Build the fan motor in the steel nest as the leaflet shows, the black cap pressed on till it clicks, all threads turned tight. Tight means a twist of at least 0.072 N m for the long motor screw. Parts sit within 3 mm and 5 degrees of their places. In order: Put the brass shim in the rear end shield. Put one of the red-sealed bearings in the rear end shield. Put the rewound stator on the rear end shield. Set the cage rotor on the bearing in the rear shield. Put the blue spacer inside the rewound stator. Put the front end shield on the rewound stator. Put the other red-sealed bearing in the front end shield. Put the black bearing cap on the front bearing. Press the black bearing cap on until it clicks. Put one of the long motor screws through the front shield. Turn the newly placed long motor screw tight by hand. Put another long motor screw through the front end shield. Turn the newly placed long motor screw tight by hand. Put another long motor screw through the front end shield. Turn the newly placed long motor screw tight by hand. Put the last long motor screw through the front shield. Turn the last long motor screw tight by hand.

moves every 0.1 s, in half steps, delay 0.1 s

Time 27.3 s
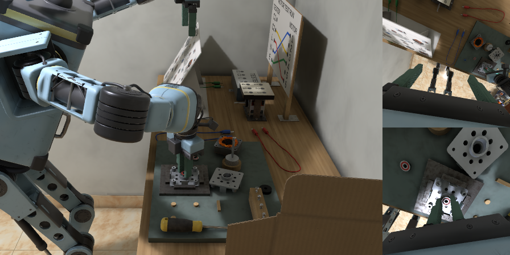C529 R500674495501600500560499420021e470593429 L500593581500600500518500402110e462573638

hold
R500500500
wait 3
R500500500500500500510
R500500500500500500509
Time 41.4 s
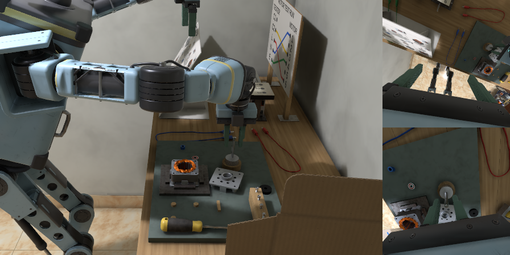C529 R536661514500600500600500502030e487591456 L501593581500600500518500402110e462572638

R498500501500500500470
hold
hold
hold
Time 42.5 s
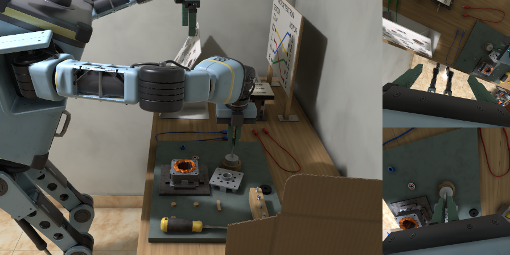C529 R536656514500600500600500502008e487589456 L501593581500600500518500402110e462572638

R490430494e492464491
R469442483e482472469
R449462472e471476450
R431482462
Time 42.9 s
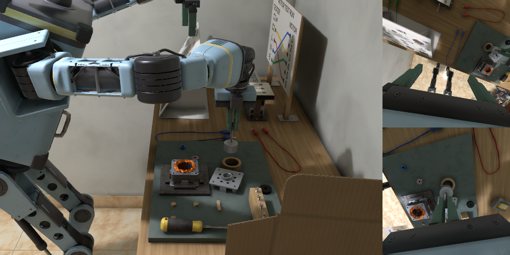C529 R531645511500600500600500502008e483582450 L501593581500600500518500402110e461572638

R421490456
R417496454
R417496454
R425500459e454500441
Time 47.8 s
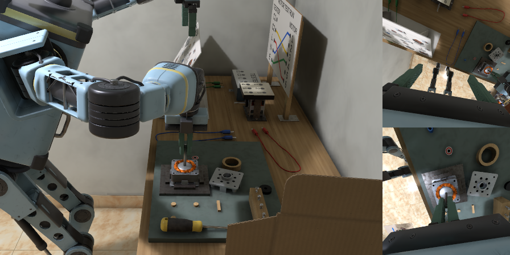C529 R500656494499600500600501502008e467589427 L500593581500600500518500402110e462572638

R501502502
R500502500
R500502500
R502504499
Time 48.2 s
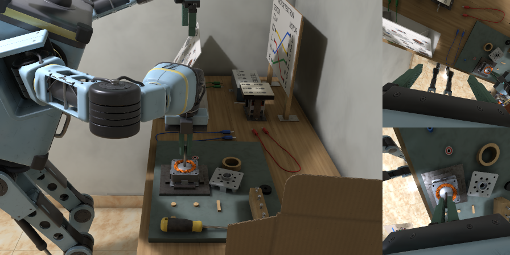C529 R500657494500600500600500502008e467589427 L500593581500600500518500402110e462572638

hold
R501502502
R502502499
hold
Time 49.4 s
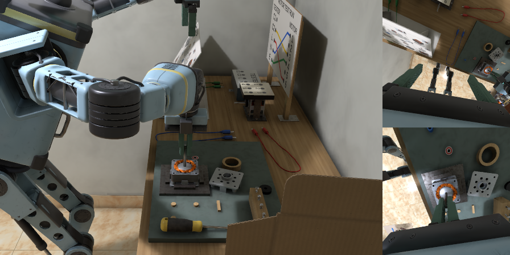C529 R500657495500600499600500502008e467589427 L500593581500600500518500402110e462572638

R504500500502500499500
R504502500
R504502500
R505500497
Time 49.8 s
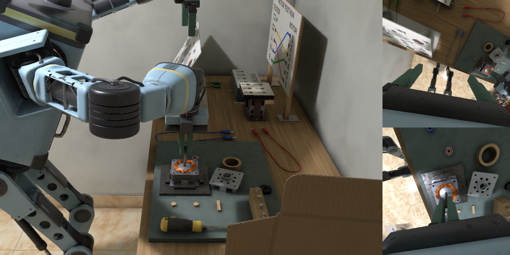C529 R501657495499600500600501502008e467589427 L500593581500600500518500402110e462572638

hold
R502502496
R501502495
hold
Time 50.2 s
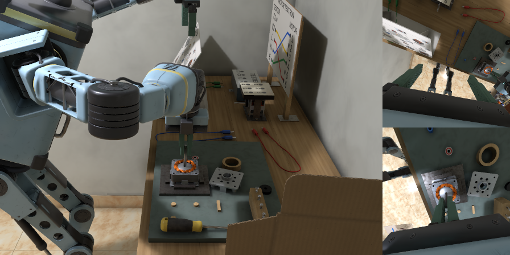C529 R501657494499600501600501502008e466589426 L500593581500600500518500402110e462572638

R500500496
R499502498
R498502501
R497502502
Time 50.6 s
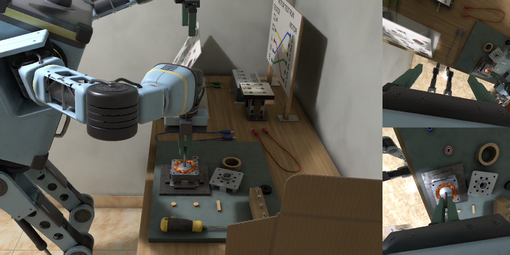C529 R500657494500600500600500502008e466589426 L500593581500600500518500402110e462572638

R498502504
R499502505
R497502506
R499502505
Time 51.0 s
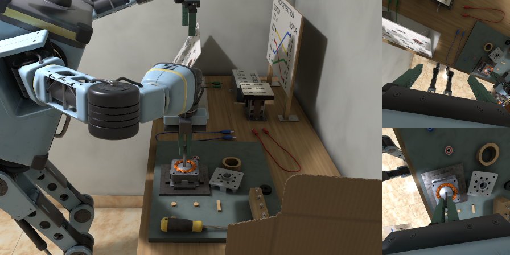C529 R500657494501600499600499502008e467589427 L501593581500600500518500402110e462572638

R500502507
hold
R500500504
R504500502
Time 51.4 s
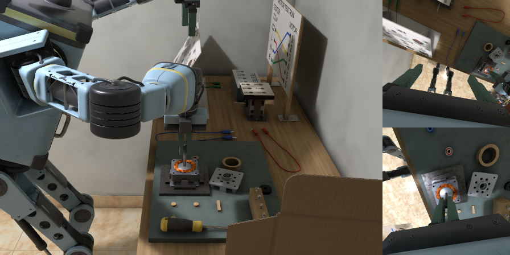C529 R500657495500600499600500502008e467589427 L501593581500600500518500402110e462572638

hold
R505502501
R506502499
R508502498
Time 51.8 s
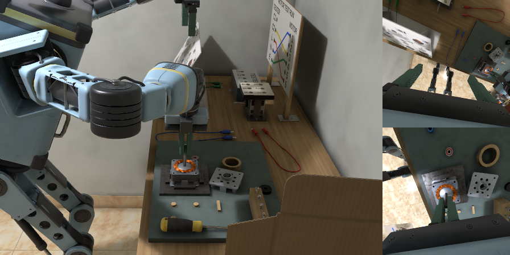C529 R501657495499600500600501502008e467589427 L500593581500600500518500402110e462572638

R508500498
R507500496
R509502495
R508502493
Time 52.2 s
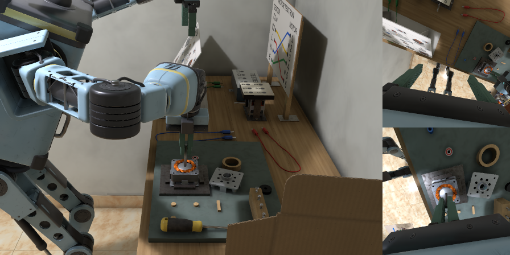C529 R501657495498600501600502502008e467589427 L500593581500600500518500402110e462572638

R507502491
hold
R506500494
hold
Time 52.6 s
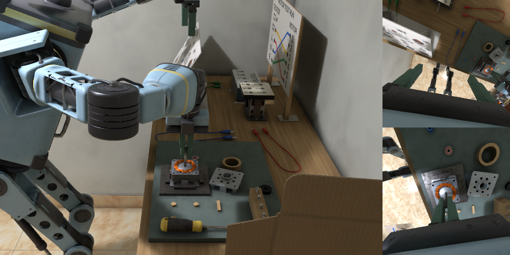C529 R501657494498600501600502502008e466590426 L500593581500600500518500402110e462572638

R504502495
hold
R501502497
hold
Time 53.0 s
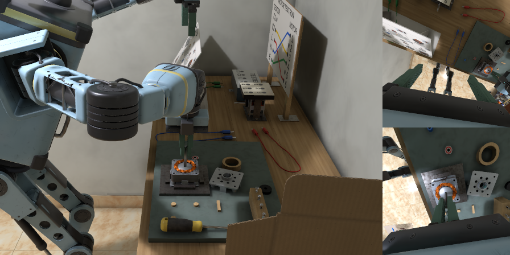C529 R501657494499600501600501502008e466590426 L500593581500600500518500402110e462572638

R501502497
R499502498
R497502499
R496502500
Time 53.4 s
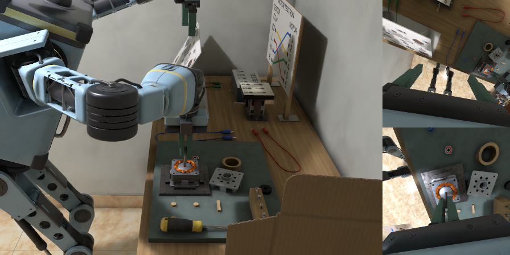C529 R500657494500600500600500502008e466590426 L501593581500600500518500402110e462572638

R496502500
R494502501
R493502504
R494502506
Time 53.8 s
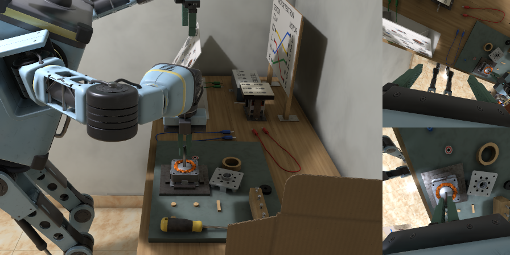C529 R500657494502600500600499502008e466590426 L501593581500600500518500402110e462572638

hold
R495502508
hold
R498502508
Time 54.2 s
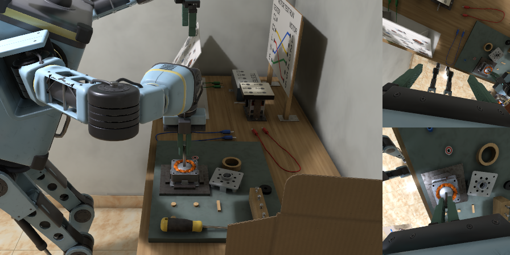C529 R500657495501600499600499502008e466590426 L501593581500600500518500402110e462572638

R497502506
R497502506
R499502505
hold
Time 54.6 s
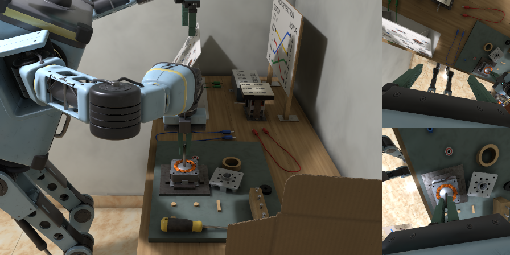C529 R500657495501600499600499502008e467589427 L501593581500600500518500402110e462572638

R500502504
R504502502
R504500502
R505502501
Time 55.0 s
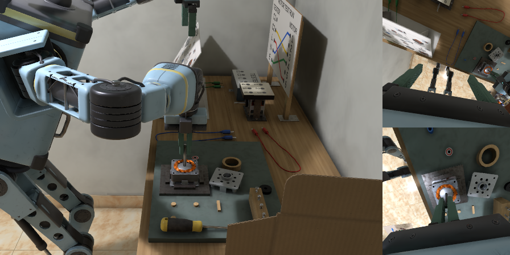C529 R500657495500600499600500502008e467590427 L500593581500600500518500402110e462572638

R507500500
R508502498
R508500498
R510500497
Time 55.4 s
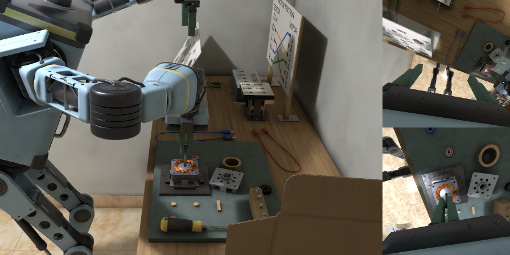C529 R501657495498600500600502502008e467590427 L500593581500600500518500402110e462572638

R509502495
R508500493
R509500492
R509500492
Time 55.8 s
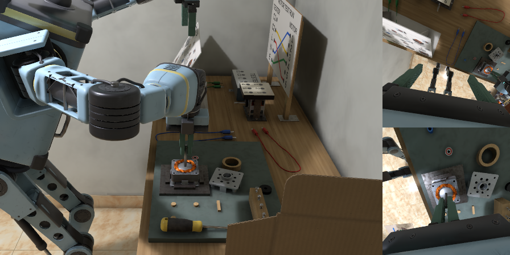C529 R501657494498600501600502502008e467590427 L500593581500600500518500402110e462572638

R508502493
R504502495
R503500498
R502500499
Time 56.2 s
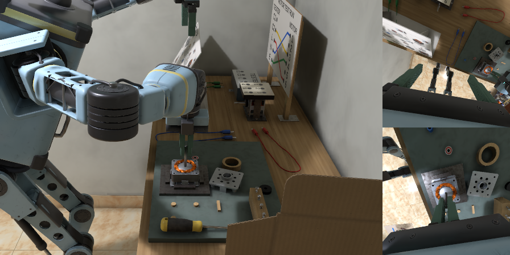C529 R501657494499600501600501502008e466590426 L500593581500600500518500402110e462572638

R500502500
R500500500
R500500500
R500502500
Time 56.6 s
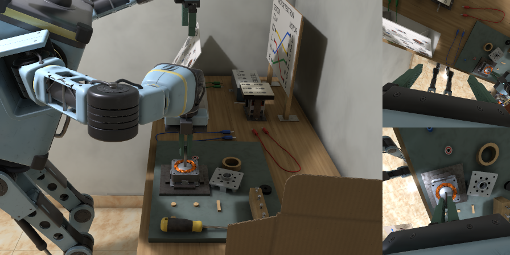C529 R501657494500600500600500502008e466590426 L500593581500600500518500402110e462572638

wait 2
R499500498
R498502497
R496502498
R495502496
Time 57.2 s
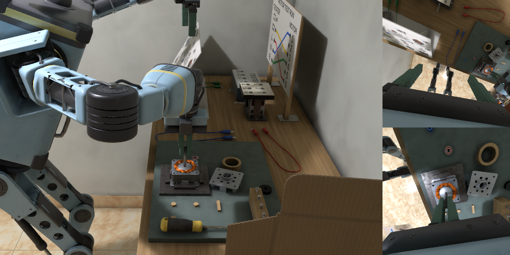C529 R500657494501600501600499502008e466590426 L501593581500600500518500402110e462572638

R494502497
hold
R492502498
R490502499
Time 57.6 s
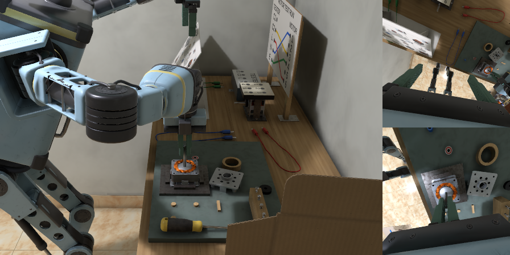C529 R500657494502600501600498502008e465590425 L501593581500600500518500402110e462572638

R491502501
hold
R494502501
R497504502
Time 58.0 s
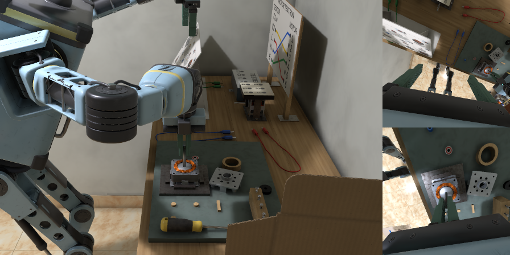C529 R500657494502600500600498502008e465590425 L501593581500600500518500402110e462572638

R498502501
R498502501
R500502500
hold
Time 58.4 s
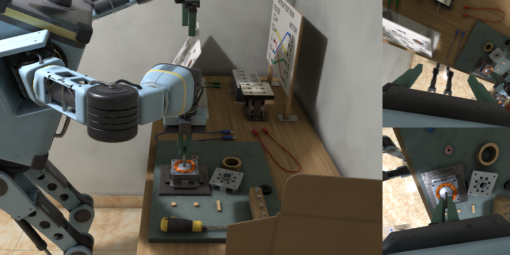C529 R500657494501600500600499502008e466590426 L500593581500600500518500402110e462572638

R500502500
R501502502
hold
R499502503
R502502503
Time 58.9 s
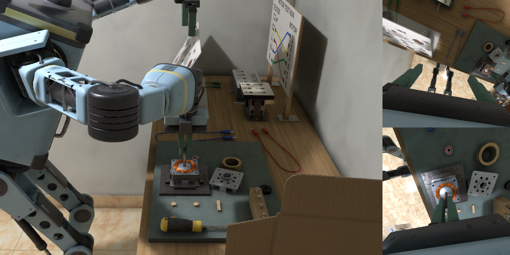C529 R500657494500600500600500502008e466590426 L500593581500600500518500402110e462572638

R504502502
hold
R503500501502504499500
R504500502
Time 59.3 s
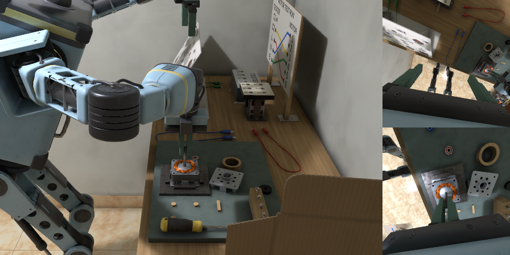C529 R500657494500600500600500501008e466590426 L500593581500600500518500402110e462572638

R504500502502496499500
R503500501502492499500
R503502501
R504502502501502497500
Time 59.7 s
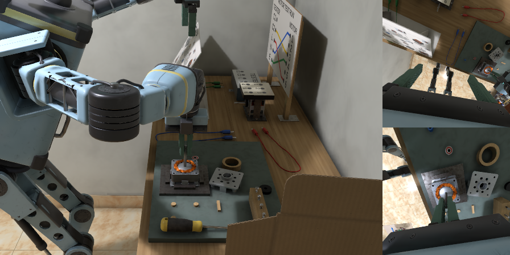C529 R501657494499600500600501504008e466590426 L500593581500600500518500402110e462572638

R503500501499508498500
hold
R503502501502498499500
R502502499502492499500
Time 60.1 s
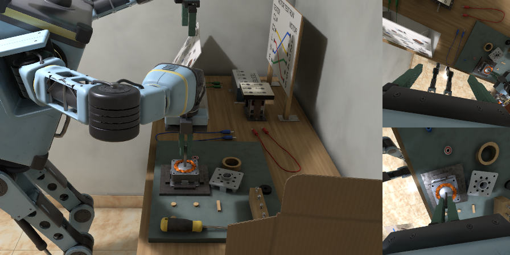C529 R501657494499600499600501501008e467590426 L500593581500600500518500402110e462572638

R500502500
R500500500499502498500
R501502502499506498500
R499502503500506500500
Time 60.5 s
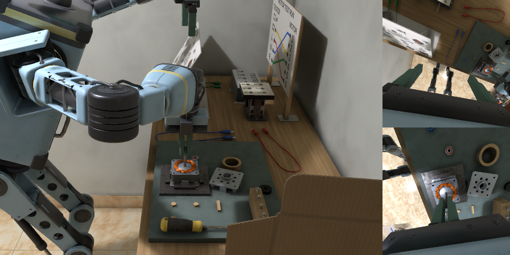C529 R501657494500600500600500502008e466590426 L501593581500600500518500402110e462572638

R500502500502500499500
R501502502502494499500
R501502502500494500500
R502500503500498500500
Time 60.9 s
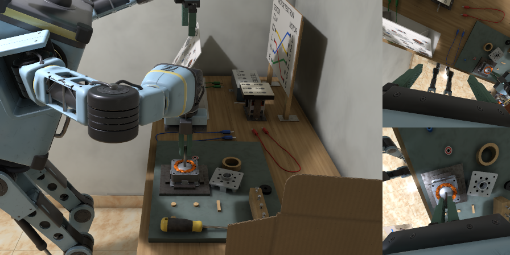C529 R500657494500600500600500503008e467591426 L500593581500600500518500402110e462572638

R503502501502504499500
R503502501502506499500
hold
R504502500502496499500
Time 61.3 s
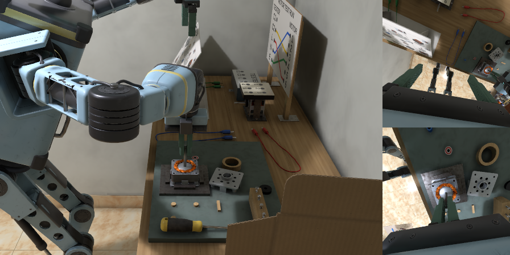C529 R501657494500600500600500501008e467591426 L500593581500600500518500402110e462572638

R504500500502492499500
R503502498501498497500
R503502498499504498500
R503502498499508498500
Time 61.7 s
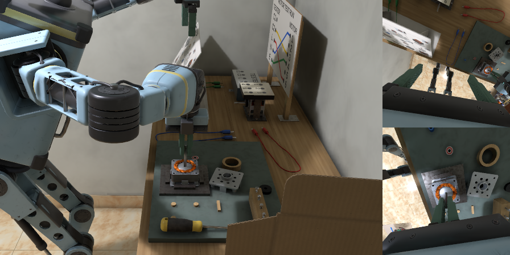C529 R501657494500600500600500503008e466591426 L500593581500600500518500402110e462572638

R501502497
R500502496501498497500
R501502497499492498500
R499502498
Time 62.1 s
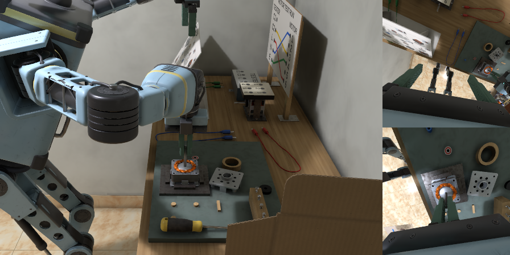C529 R501657494500600501600500502008e466591426 L500593581500600500518500402110e462572638

R499502498498502501500
R498502501500508500500
R499502503
R499502503500500500500
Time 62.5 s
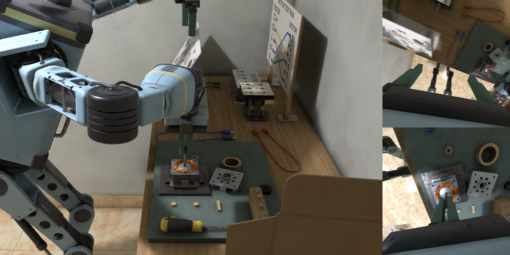C529 R500657494500600500600500501008e466591426 L501593581500600500518500402110e462572638

R500502504500494500500
R502502503500492500500
R502502503501498502500
R503500505503506501500
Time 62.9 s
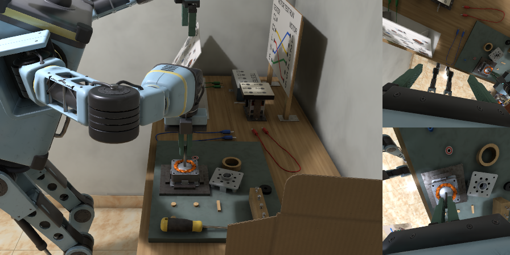C529 R501657494500600499600500503008e467591426 L500593581500600500518500402110e462572638

R504500502502508499500
R504502500502502499500
R504502500501494497500
R506500499501492497500
